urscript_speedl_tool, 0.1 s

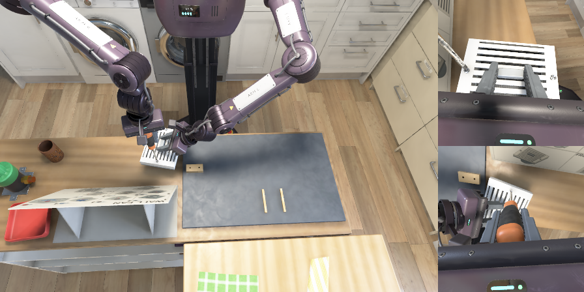R -188 755 438, 0 100 0, -96 0 -29, 29. L -175 897 507, -76 64 12, 15 0 99, 39. Base. Camera 1000, 4 87 49, 100 -4 0

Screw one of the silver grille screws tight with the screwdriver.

speedl(in_tool([0.000, -0.005, -0.001, 0.01, 0.00, -1.99]), a=5) # right
rq_move(255) # right
speedl(in_tool([0.000, 0.000, 0.000, 0.00, 0.00, 0.00]), a=5) # left
rq_move(186) # left
set_base([0.000, 0.000, 0.00])
